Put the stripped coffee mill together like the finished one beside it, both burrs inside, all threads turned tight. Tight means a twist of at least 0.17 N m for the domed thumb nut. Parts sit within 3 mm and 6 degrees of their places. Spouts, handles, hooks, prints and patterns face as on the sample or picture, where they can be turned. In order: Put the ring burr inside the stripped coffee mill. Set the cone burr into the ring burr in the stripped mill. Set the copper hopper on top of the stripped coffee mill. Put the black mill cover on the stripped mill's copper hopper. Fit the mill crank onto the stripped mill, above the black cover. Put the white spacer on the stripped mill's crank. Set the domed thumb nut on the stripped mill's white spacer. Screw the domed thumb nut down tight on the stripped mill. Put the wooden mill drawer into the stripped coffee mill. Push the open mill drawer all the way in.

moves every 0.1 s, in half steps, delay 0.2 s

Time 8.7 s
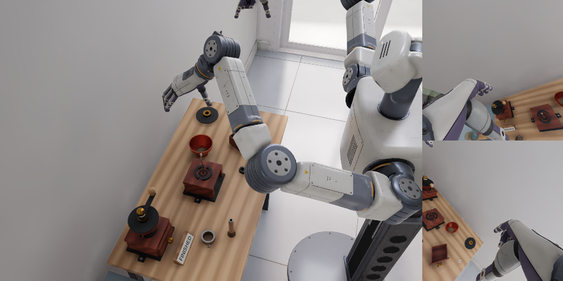C549 R527691561500600500400500507063t515494624i515599625m506544574r490540567l479539560e621683573 L474696459500600500600500493096t515512623i521394624m504394625r487393622l472396602e524681385

R485588463496496499500t500506500i500494500
R485600461494496500500t500503500i500496500
R485602458494496500500t500515500i500483500m500500498r500500498l500500499
R484602454494496500500t500506500i500494500m501500500r500500499l501500500e431658508
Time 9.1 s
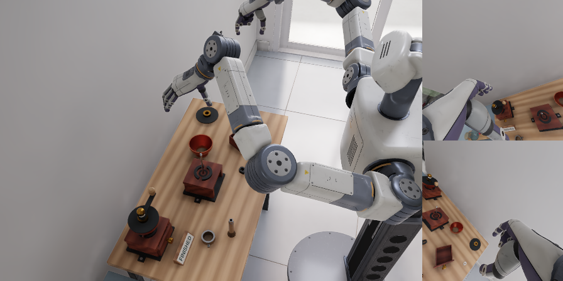C549 R524708554500600497400500505045t515506624i515588625m506544574r490540567l479539559e618699577 L474696459500600500600500493096t515512623i521394624m504394625r487393622l472396602e524681385

R484600456496496499500t500498500i500503500m500500501l500500501
R485604458496496499500r500500501l500500501
R488602455496496499500
R487602453494496500500
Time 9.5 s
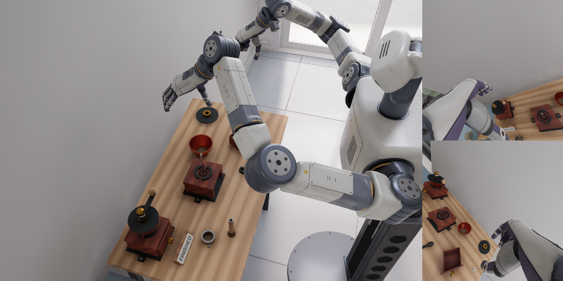C549 R521727545500600494400501502038t515510625i515584626m506544574r490540566l479539560e608723578 L473696459500600500600500493096t515512623i521394624m504394625r487393622l472396602e524681385

R485598452494496500500
R481596448494496500500
R479592441493496499500
R478584434493496499500
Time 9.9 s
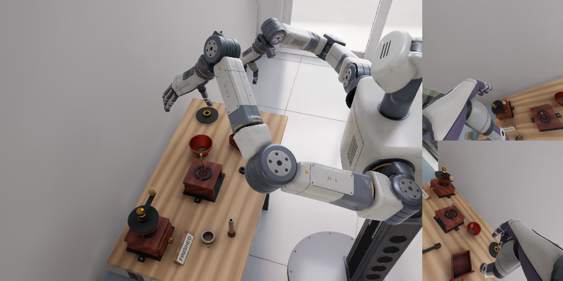C549 R518751534501599489400501499043t515507625i515586625m506544575r490540566l479539560e606743573 L474696459500600500600500493096t515512623i521394624m504394625r487393622l472396602e524681385

R476578427493494499500
R474570418492494500500
R469562414492494500500
R468554410492494500500
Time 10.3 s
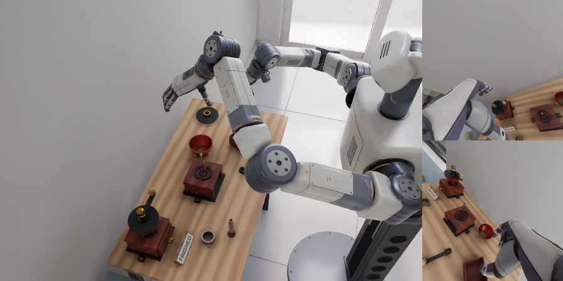C549 R513768519502599484400502495043t515507625i515586625m506544575r490540566l479539560e601753568 L474696459500600500600500493096t515512623i521394624m504394625r487393622l472396602e524681385

R466546403492494500500
R466536400492494500500
R466530397492494500500
R466524400490494502500
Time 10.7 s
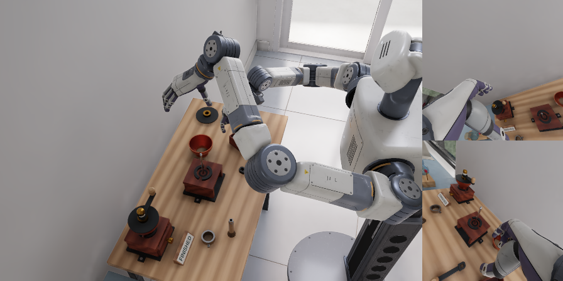C549 R507777501504598479400502491043t515507625i515586625m506544575r490540566l479539560e592762560 L474696459500600500600500493096t515512623i521394624m504394625r487393622l472396602e524681385

R465522399489494500500
R465522396490492499500
R465522396492492500500
R466522397492494500500
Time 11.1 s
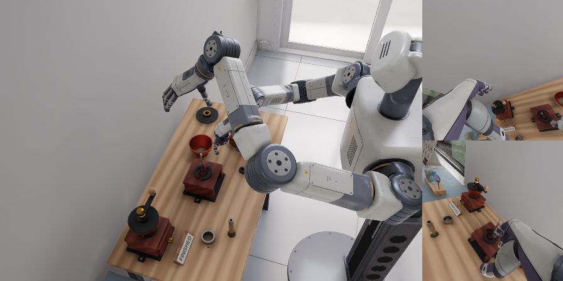C549 R498783477506596472401501485043t515507625i515586625m506544575r490540566l479539560e576773543 L474696459500600500600500493096t515512623i521394624m504394625r487393622l472396602e524681385

R466522397489494500500
R465522399489494500500
R465522399492494500500
R465524396492494500500
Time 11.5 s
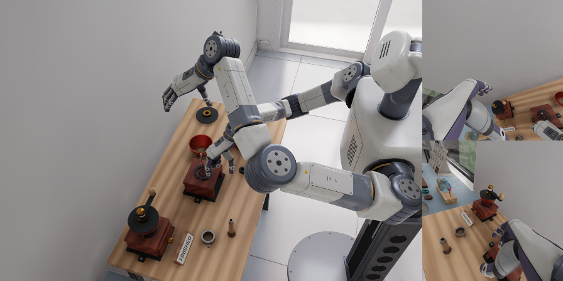C549 R491787455508593465402501481043t515507625i515586625m506544575r490540566l479539560e567777527 L474696459500600500600500493096t515512623i521394624m504394625r487393622l472396602e524681385

R466528400490494502500
R468538401490494502500e468494447
R469552411492494500500e467486462
R474570427493496499500e483496461
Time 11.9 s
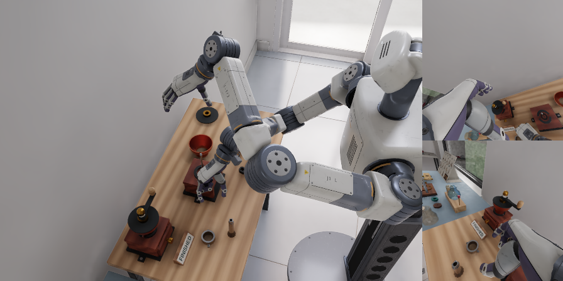C549 R485792436509591460403500476043t515507625i515586625m506544575r490540566l479539560e562779515 L474696459500600500600500493096t515512623i521394624m504394625r487393622l472396602e524681385

R479586444494498500500e501510456
R487596462496498501500e512516464
R494590480
R497568494
